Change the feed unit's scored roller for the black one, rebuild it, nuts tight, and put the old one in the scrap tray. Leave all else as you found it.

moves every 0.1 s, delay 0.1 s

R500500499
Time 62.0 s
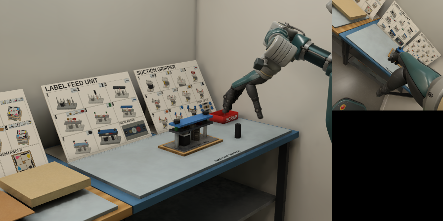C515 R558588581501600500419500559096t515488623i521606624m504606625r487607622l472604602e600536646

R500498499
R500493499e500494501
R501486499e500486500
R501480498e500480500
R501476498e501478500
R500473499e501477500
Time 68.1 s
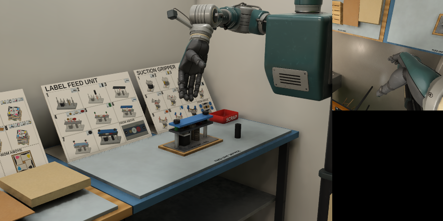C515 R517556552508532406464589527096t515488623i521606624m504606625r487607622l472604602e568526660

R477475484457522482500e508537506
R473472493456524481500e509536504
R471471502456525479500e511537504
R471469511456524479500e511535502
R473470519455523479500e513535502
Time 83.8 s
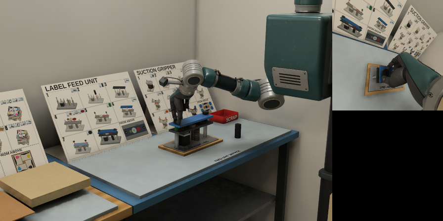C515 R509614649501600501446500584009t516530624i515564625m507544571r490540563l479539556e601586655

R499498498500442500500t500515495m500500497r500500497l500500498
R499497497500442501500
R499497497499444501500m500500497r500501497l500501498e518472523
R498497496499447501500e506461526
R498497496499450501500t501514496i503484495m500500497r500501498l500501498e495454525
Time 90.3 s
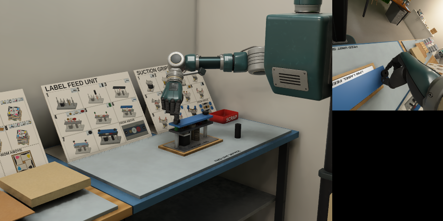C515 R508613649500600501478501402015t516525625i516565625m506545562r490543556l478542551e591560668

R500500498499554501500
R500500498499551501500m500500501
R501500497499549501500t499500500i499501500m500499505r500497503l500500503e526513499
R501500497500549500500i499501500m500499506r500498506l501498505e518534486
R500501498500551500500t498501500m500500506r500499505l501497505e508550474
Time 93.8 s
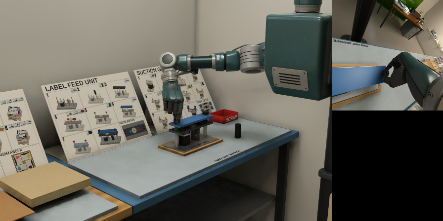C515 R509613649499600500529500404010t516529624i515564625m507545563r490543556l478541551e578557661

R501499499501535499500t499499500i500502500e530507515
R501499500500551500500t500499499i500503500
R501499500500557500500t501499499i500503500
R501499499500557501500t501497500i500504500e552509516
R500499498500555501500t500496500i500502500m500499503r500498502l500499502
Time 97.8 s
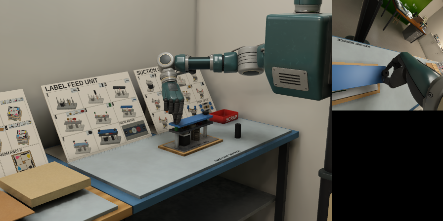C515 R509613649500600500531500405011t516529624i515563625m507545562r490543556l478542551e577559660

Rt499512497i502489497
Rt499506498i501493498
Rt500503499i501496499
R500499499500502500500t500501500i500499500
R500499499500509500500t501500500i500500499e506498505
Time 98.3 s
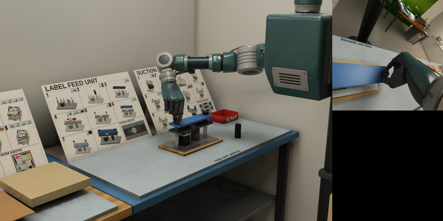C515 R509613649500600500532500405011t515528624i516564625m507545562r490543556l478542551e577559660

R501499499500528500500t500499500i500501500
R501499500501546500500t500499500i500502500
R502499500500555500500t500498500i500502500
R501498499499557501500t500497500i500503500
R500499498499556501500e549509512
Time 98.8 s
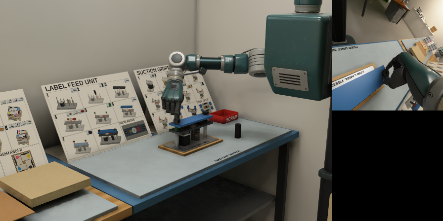C515 R509613649501600501467501406015t515526624i515567625m507545562r490543556l478542551e597564668

R500499498500554501500i500501500m500500501
R500499498500551501500i500501500m500499505r500500503l500500503e534511502
R500500497499550501500m500499506r500498506e525529490
R499500497500551501500m500500506r500499504l501497504e515547475
R500501499501555501500m500500506r500498505l501498504e505548468
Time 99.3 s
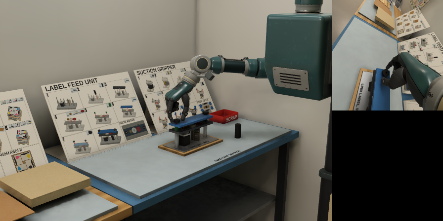C515 R509613648501600500404501471018t515524624i515570625m507544568r490542560l478541554e613575666

R500500500501558501500m500500502r500499504l500500503
R500500500500558501500m500499504r500499504l500500504
R499500499500558500500t500505500i499496500
R500500499501558500500l501499502
R500500499501558499500i500495500r500500501
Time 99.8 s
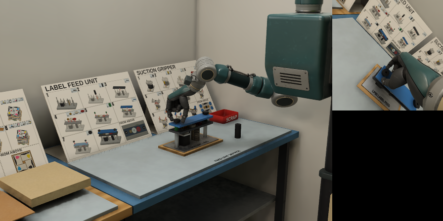C515 R509613649500600499425501566015t515526624i515568625m507543574r490540565l478539559e603590651

R500500499501558499500t500501500i500495500
R500501498501544499500t501499500i501495500
R500500498501523499500i501495500
R502500499t501505499i501495498r500500499l500500499
R502500498500498499500t501512497i501490496m500500497r500500497l500500498
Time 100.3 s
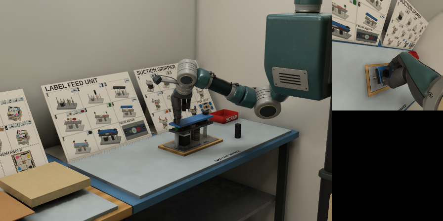C515 R509613649500600500487500599013t515526624i516564626m507543574r490540566l479539560e589593639

R501500498500482500500t501518495i502485495l501500497e514498514
R500499498501461500500m500500497r500500497
R501498499501447500500t501514496m500500497r500500497l501501497
R501499499501443500500t500514496m500500497r500500497
R500498498500442500500m500500497r500500497l500500498e539480533
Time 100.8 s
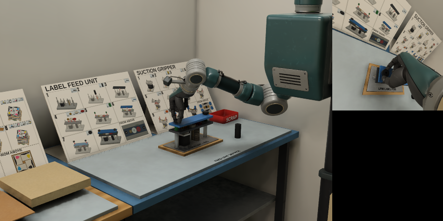C515 R509613649500600500436500577009t517530624i515564625m507544570r490540562l479540556e604591651

R500498498500442500500m500500497r500500497l500500498
R500498498500442500500
R501498498500443500500t498513496i503483494m500500497r500501497l500501498
R500498498500445500500
R500498498499446501500e490466522
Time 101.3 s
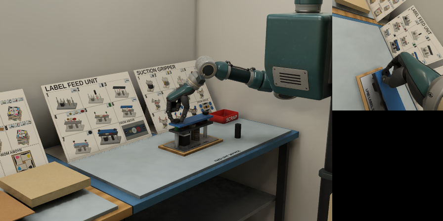C515 R509613649501600501400501495009t516530624i515564626m507544566r490540558l479540553e613580663

R500498499499447501500i503484495m500501498r500501499l500501499e480466518
R501498500500447500500
R500498499500445500500
R500498498500443500500t501512497i502483495r499501499
R500498498500442500500
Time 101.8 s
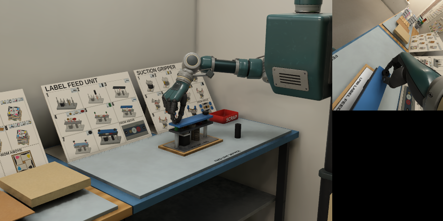C515 R509613649500600501455501411009t514530624i516564625m507545563r490542556l478542551e595566667

R500499498500442499500
R500499499500450499500t501509498i501489497
R500499499501472499500t500502499i501498499
R501499499501499500500t499500500i500501500
R501499499501528500500t498499500i500502500e524507512
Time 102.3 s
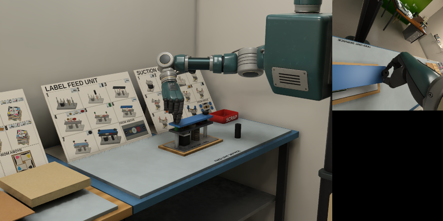C515 R509613649500600500529500404011t516528624i516564626m507545563r490542556l478542551e578561660

R501499500500548500500t499499500i500502500
R501499500500557500500t500498500i500502500
R501499499500558501500t501496500i500504500m500499503r500499502l500500502
R500499498500557501500m500499506r501497503l500500503
R500499497499555502500r500499506l501498505
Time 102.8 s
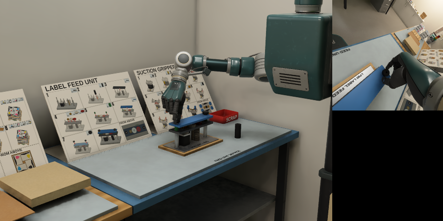C515 R509613649501600501446502416017t514525624i516569626m507544565r490542557l478542552e602568668

R499499497499554502500m499500506r500499504l500499503e534523494
R500499497499554501500m499500506r500500503l501498504e523539480
R500500498500555501500r500500502e512539475
R500500499500556501500r500500502l501499503
R499499499501557501500r500500502
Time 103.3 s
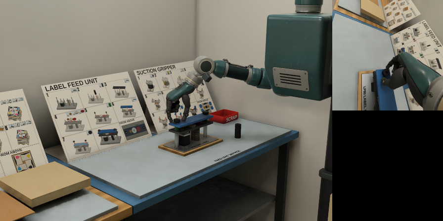C515 R509613649501600500400501497019t515523624i516571626m506543574r490540563l479539558e613583661

R499500498501557501500t500502500i499496499r500500503
R499499498501557501500t500505500i499494499
R500500498500558500500
R500500499500558500500t500504500i500496500
R500500498500556500500t500504500i500496500
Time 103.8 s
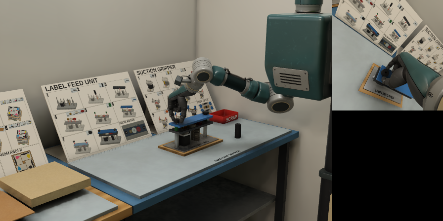C515 R509613649500600499445501584012t514528624i515566625m506543574r490540566l479539560e597593645

R500499498501539500500t500499500i500496500
R500499498501518499500t501501500i500499500
R500500499501503499500t502506498i501493498r500500499l500500499
R500500498501494499500t502513497i502488497m500500497r500500497l500500497e503497507
R500499498501476500500t502514496i502488496l501500497
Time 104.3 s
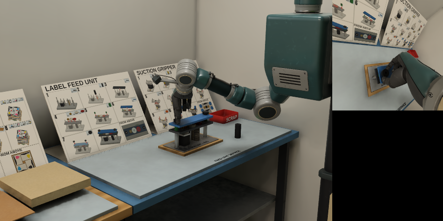C515 R509613649500600500486500599011t514528624i515564625m506543574r490540566l479539559e590594639

R500498499500456500500t501508498i501492498m500500497r500500497
R500498499500445500500t501508498m500500497r500500497l501501497
R500498499500442500500t500510498i501490497m500500497e541485535
R500498498500442500500t499511497i502488496m500500497r500500497l500500498
R500498498500443500500t499512497i502486496m500500497r500500497l500500498
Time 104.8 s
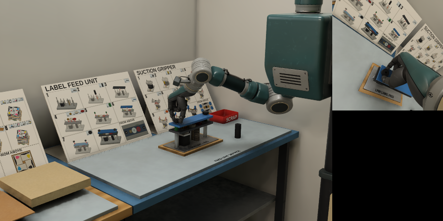C515 R509613649501600500424500565009t516530624i515564625m506544569r490540561l479540555e605591651

R500498498500444501500t499513496i503484495m500500497l500500498
R500497497499444501500m500500497r500501498l500501498
R500497497499445500500m500500497e496469522
R500498497499445500500m500501498r500501499l500501499e485462522
R500498498500444500500
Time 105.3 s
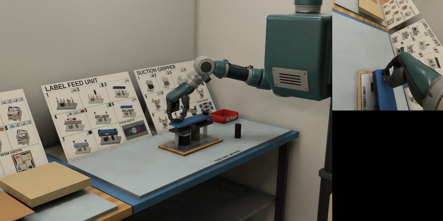C515 R509613649501600501408501461009t514531624i515565625m506544564r490540558l479540552e610573667

R500497498500443500500m500501499r499501499l500501499
R500498498499442500500
R500498498499442500500
R500498498500442500500r500502499
R501499497501443499500
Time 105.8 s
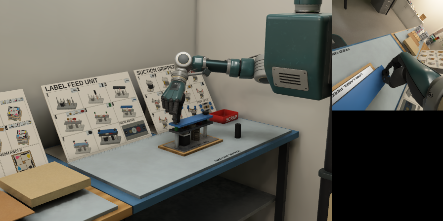C515 R509613649500600500485500401009t514531624i516565625m506545563r490541557l478542551e587565663

R501498498501459499500e460480485
hold
R501498499500496500500
hold
hold
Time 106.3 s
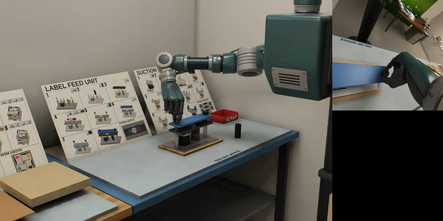C515 R509613649500600500532500405010t514530624i516564625m506545562r490543556l478542551e577560659

R501498499501502500500t502513497i501487496
R501498499501508500500t501506499i501494499
R501499499501526500500t500499500i501500500
R501499499500545500500i500501500
R502498500500555501500t501499500i500501500
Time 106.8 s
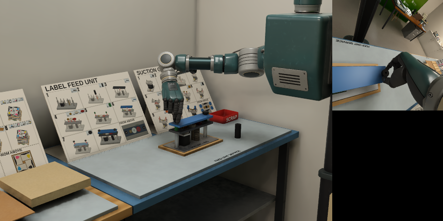C515 R509613649500600501517501401011t513529624i516565626m506545562r490543556l478542551e581562661

R501498500499558501500t501498500i500502500e553516515
R500499499499558501500t500497500i500503500
R499500498499556501500i500503499
R499500497500556501500t500498500e536524494
R500499497500556501500i500500499m500500501e525541479
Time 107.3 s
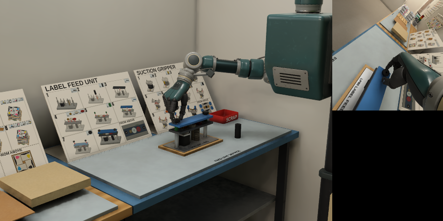C515 R509613649501600501427501432017t513525624i516569625m506545562r490543556l478542551e606569668

R500500498500557501500t501499500i500500501m500499505r500500503l500499501e515542473
R500500499500556501500t501499500m500498507r500499504l501498505
R499499499500556501500t501499500m500498508r500498507l500499504
R499500499501557501500t501502500i499498500m500500507r500498508l501499507
R499500499501558501500t501505500i500494499m500501505
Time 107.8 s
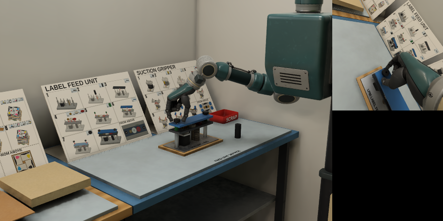C515 R509613649501600499406501534018t514524624i516570626m506542571r490541562l478540555e609588655

R500500498501558501500i500493499
R500500498500558500500t500504500i500494500
R500500498500557500500t501500500i499500500
R500500498501541499500t501506499i500496499m500500499r500500499
R501500498501520499500t502511497i502490497m500500497r500500497l500500497
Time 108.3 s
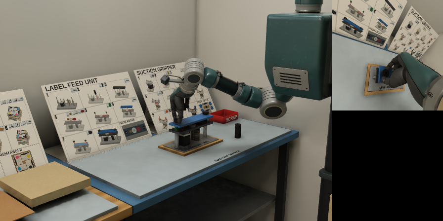C515 R509613649499600499479501598012t515527624i515565626m506544574r490541566l479539559e590595638

R501499499501504499500t502515495i503485495
R501499499501496500500i502486495m500500497r500500497
R500499499501480500500t501515496i502485495m500500497r500500497l501501498e515498515
R500498499500463500500m500500497r500500497l501501498
R500498499500452500500m500500497r500500497l501501498
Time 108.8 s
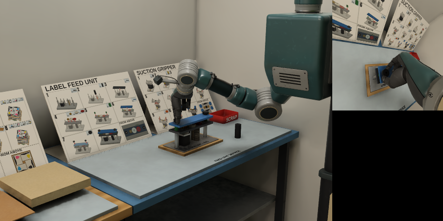C515 R509613649500600501469500595009t516529624i516563625m506544570r490541562l479540556e595594642

R500498499500449500500m500500497r500500497l500500498e538489532
R500498498500448500500
R500498498500448500500m500500497r500501497l500500498
R500498498500449501500
R500497498500449501500t499514496m500500497l500501498
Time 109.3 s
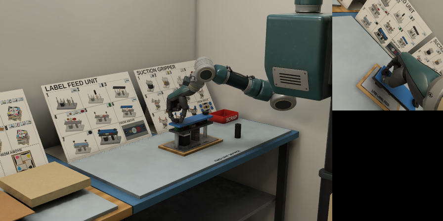C515 R509613649501600501406501534009t517530624i516564625m507544565r490541558l479540553e611587657

R500497498500449501500
R500497498499449500500t499513496i502484495m500501498r499501499
R500497498499449500500
R500498498499448500500
R500498498500448501500
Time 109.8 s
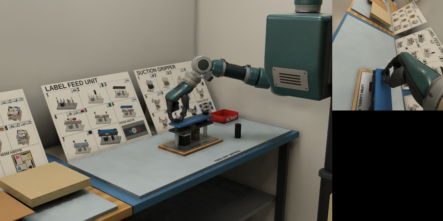C515 R509613649501600501411501455009t515531624i515565625m507545562r490542556l478541551e609578664

R500498498500450500500t500511497i502486496r500501499
R500497498499467500500t500505499i501494499
R500497498499489500500t501500500i500501500r500499500
R501498499500516500500t500500499i500502500r500499500
R501499499501537500500t500499500i500502500
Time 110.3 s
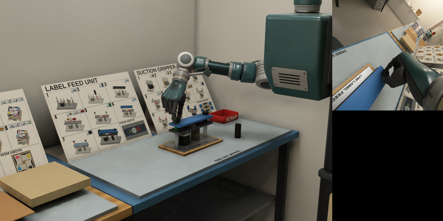C515 R509613649500600500455500411012t515529624i515566626m507545562r490542556l478541551e599573664

R501499499500548500500t500499500i500502500
R500499499500551501500t500497500i500503500
R500500498500551501500
R500501497499550500500t500497500m500500501r500500501l500500501e514517490
R500500498499550500500t500498500m500499506r500499502l500499503
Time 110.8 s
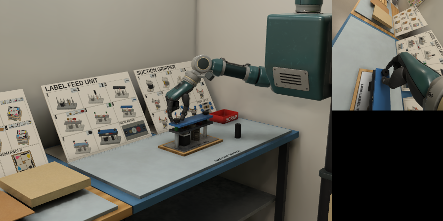C515 R509613649500600501406501467016t515526624i515570626m507545562r490542556l478541551e612578664

R499500498500551500500t500498500m500499508r500499506
R500500499501551500500m500498508r500499504l501498505
R500501498501551500500t500501501i500497500m500500507r500500507l501499506
R500501499500551500500t500504501i500494500r500500505
R500501498500551500500t500505500l500500503
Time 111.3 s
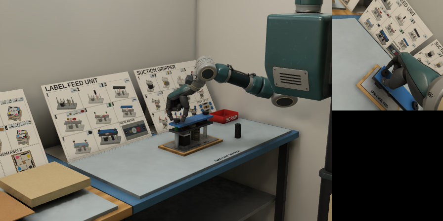C515 R509613649500600500421500561017t515524625i515569626m507543573r490540564l479539558e605590651

R500501499500551499500t500506500i500494500
R500501498500550499500t500501500i500494500
R500501498500536499500i501494500
R501501498501518498500t502507498i501495498m500500499
R501501498501503498500t503513496i502489496m500500497r500500497l501500498
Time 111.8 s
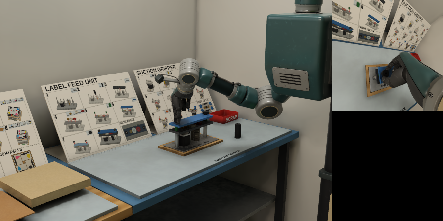C515 R509612649498600500484500599012t514527625i515563626m507544574r490540566l478539560e590594639

R501500497500496499500t503519494i502485494
R500499498500480499500t502518495i502484495m500500497r500500497l501500497e515497515
R500499499500462499500m500500497r500500497l501500497
R501499499500451500500t502516496m500500497
R501499498500449500500t501516495m500500497r500500497l500500498e539489531
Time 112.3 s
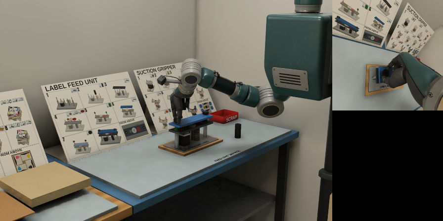C515 R509613649501600500461500592009t515529624i515563626m507544570r490540562l479539556e595593644

R500498498500449500500m500500497r500500497l500500498
R500498498500449500500t498515495i503483494m500500497l500500498
R500498498500448500500t498514496m500500497r500501497l500501498
R500498498500448500500
R500498498500449501500m500500497l500501498
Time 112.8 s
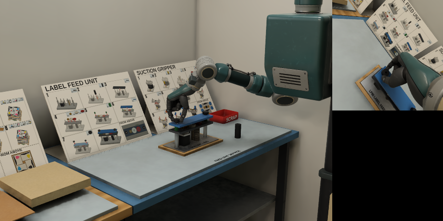C515 R509613649501600501401501516009t516530624i515564626m507544565r490541558l479540553e612583661

R501498498499449501500
R501498499499449500500m500501498r500501499l500501499
R500497499500449500500
R500497499500449500500
R500498498500449500500r499502499
